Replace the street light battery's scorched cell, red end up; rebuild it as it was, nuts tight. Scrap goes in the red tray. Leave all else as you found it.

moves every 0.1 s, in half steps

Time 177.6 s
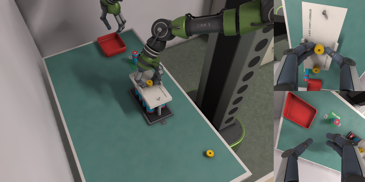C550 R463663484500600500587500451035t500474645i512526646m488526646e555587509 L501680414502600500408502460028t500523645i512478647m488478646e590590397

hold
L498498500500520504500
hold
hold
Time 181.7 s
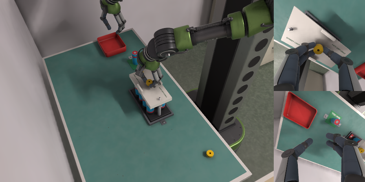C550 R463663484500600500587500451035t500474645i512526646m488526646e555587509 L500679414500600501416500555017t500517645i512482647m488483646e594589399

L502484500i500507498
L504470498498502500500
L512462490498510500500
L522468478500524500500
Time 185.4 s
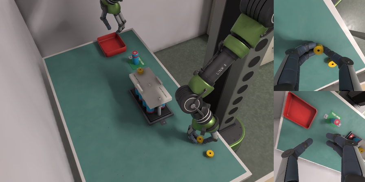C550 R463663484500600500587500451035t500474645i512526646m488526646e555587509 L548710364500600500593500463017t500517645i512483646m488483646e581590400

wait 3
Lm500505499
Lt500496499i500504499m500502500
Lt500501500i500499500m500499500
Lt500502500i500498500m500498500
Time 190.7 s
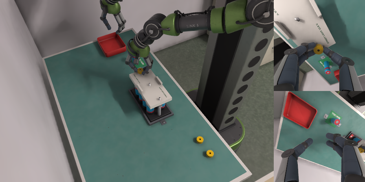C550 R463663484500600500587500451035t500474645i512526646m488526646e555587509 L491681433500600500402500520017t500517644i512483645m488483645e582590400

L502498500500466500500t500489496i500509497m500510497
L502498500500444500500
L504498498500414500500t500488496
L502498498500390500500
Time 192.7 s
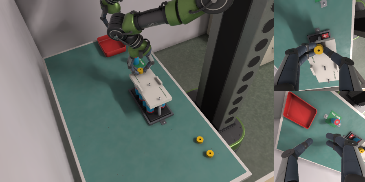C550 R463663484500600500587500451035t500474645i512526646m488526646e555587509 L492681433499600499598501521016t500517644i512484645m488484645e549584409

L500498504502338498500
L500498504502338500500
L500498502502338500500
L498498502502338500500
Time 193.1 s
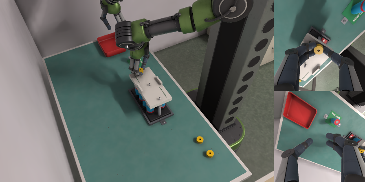C550 R463663484500600500587500451035t500474645i512526646m488526646e555587509 L492681433500600499548501588016t500517644i512484645m488484645e560588404

L498498502502338502500
L498498500502342502500
L500498500502350502500
L500498500502362502500
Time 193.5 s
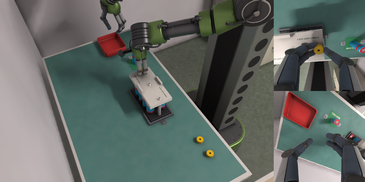C550 R463663484500600500587500451035t500474645i512526646m488526646e555587509 L492681433501600499475501597016t500517644i512484645m488484645e575590401

L500498500502374502500
L500498498500388502500
L500498500500406504500
L500498500500438504500
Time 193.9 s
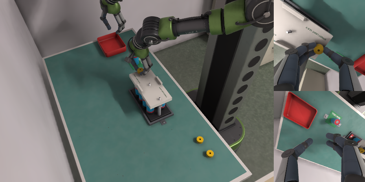C550 R463663484500600500587500451035t500474645i512526646m488526646e555587509 L492681433501600500417501556016t500517644i512484645m488484645e581590400

hold
L502498500500486502500
hold
hold
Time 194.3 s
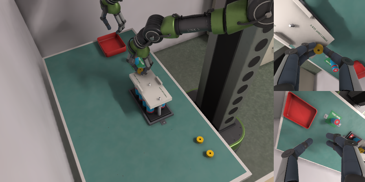C550 R463663484500600500587500451035t500474645i512526646m488526646e555587509 L492680433500600500410500543016t500517644i512483645m488484645e582590400

hold
hold
L502498500500524500500t500492497i500505499m500506498
L502500500500550500500t500498500i500501500m500501500
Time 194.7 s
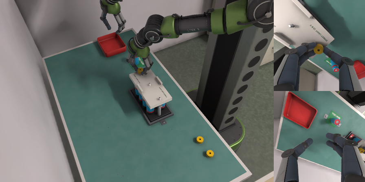C550 R463663484500600500587500451035t500474645i512526646m488526646e555587509 L492680433500600500412500547017t500517644i512483646m488484646e582590400

L504500500500580500500t500501500i500499500m500499500
L502500500502600500500t500502500i500498500m500498500
L502500502502620500500t500502500i500498500m500497500
L502498502502640500500m500498500
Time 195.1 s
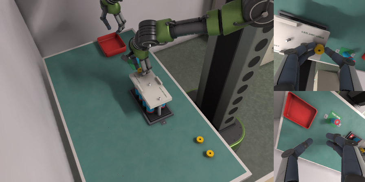C550 R463663484500600500587500451035t500474645i512526646m488526646e555587509 L492681433501600499440501580022t500521645i512481646m488482646e579590401

L502496504502654502500
L500496502504662502500t500499499
L500496502504664500500
L502496500504666498500
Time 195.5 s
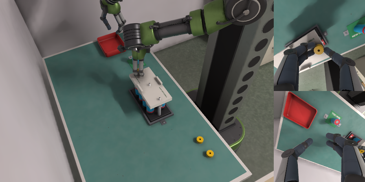C550 R463663484500600500587500451035t500474645i512526646m488526646e555587509 L492681433499600499529501596022t500520644i512481646m488481646e567589403

L502496500502666498500t500501500m500499500
L504496500500666498500i500499500
L504498498500666498500t500501501m500499500
L504498498498666498500t500502501i500498500m500498500
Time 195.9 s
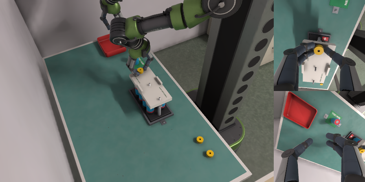C550 R463663484500600500587500451035t500474645i512526646m488526646e555587509 L492681433499600501588501548024t500521644i512480646m488480646e552585407

L504498498498666498500m500498501
L502496498498666498500
L502496498498666500500
L502498498498666500500t500501500
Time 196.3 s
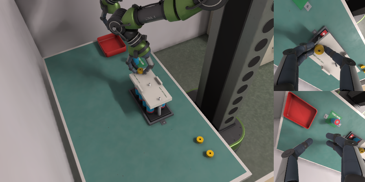C550 R463663484500600500587500451035t500474645i512526646m488526646e555587509 L492681433499600501588501453027t500522645i512479646m488478647e547583413

L502498498498666500500i500499501
L502498498498664500500
L502498498498664500500
L502498498498666500500
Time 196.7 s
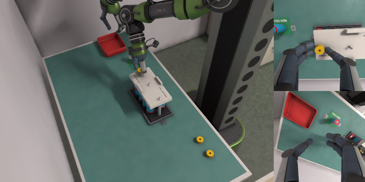C550 R463663484500600500587500451035t500474645i512526646m488526646e555587509 L492681433499600501530502405028t500523645i512477647m488478647e555585414

L502498498498666500500
L502498498498666502500
L502498498498666502500
L502498498498664502500
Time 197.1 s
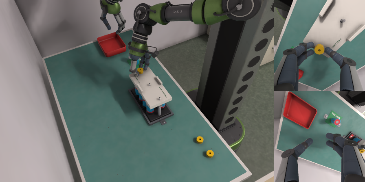C550 R463663484500600500587500451035t500474645i512526646m488526646e555587509 L492681433501600501436502423028t500523645i512477647m488478647e569589407

L502498500500656504500
L500498500500640504500
L498498500502608504500
L498496500500566504500t500500501
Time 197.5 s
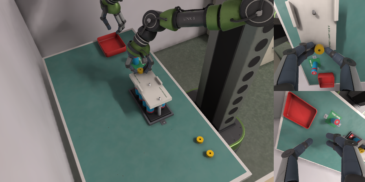C550 R463663484500600500587500451035t500474645i512526646m488526646e555587509 L492681433501600500401501484028t500523645i512477647m488478647e579590401

hold
L500498500
hold
hold
hold
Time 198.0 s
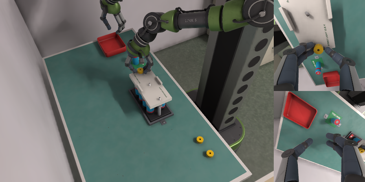C550 R463663484500600500587500451035t500474645i512526646m488526646e555587509 L491680433500600500400500492028t500523646i512477647m488478647e580590400

L502500500502498500500t500494500i500506500m500505500
L502500500502496500500
L502500500500492500500t500494500i500506500m500505500
L502498500500484500500t500498499i500502499m500501499
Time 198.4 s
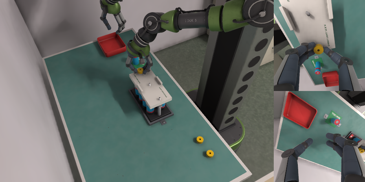C550 R463663484500600500587500451035t500474645i512526646m488526646e555587509 L491680433500600500401500490020t500519646i512481647m488482647e580590400

L502498500500464500500t500495498i500504498m500503499
L502500500500438500500t500491496i500507497m500505498
L502500500500404500500t500490496m500506498
L502498498500372500500t500489496i500507498m500507498
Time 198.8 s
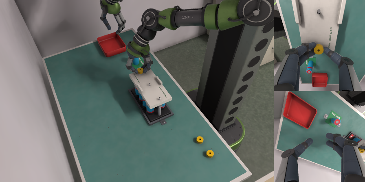C550 R463663484500600500587500451035t500474645i512526646m488526646e555587509 L491681433501600501410501457017t500517645i512483646m488484646e578590402

L504498498498350500500t500489496i500508498
L504498498498338500500
L504498500498334500500
L504496500498334500500
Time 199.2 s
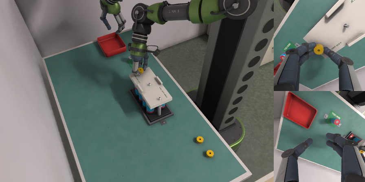C550 R463663484500600500587500451035t500474645i512526646m488526646e555587509 L492681432499600502472502404017t500517645i512483646m488484646e566588409

L504496500498334498500
L504496502498334496500
L504496502498332496500
L504496504498332496500
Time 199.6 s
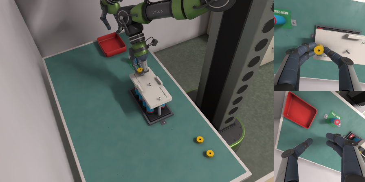C550 R463663484500600500587500451035t500474645i512526646m488526646e555587509 L492681432499600501547502412017t500517645i512483646m488484646e553585414

L504496504500334496500
L504496504500334498500
L502498504502334498500
L502498504502332498500
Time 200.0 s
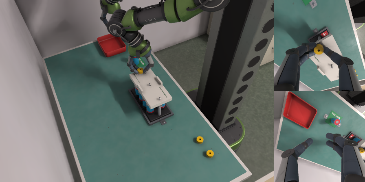C550 R463663484500600500587500451035t500474645i512526646m488526646e555587509 L492681433499600499598501480017t500517645i512483646m488484646e547583412

L500498504502332498500
L500498504502332498500
L500498504502334498500
L500498504504334500500
